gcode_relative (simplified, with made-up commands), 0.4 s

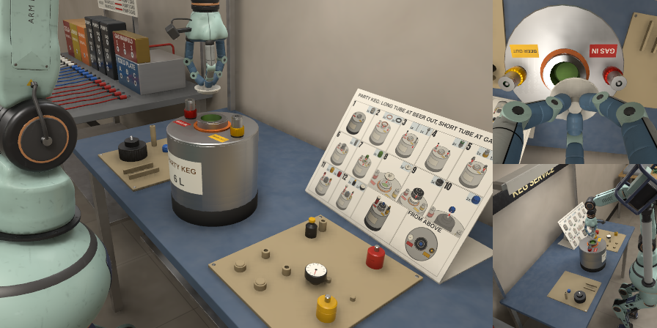R 355 68 309, 0 1 -100, 36 93 1, 11, tips 0 -13 147, 12 7 147, -12 7 147. Base. Camera -136 -755 556, 53 73 -43, 81 -59 1

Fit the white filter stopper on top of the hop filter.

G91 G1 X-0.1 Y-13.5 Z-24.2 A0.0 B0.0 C0.0 S0.0
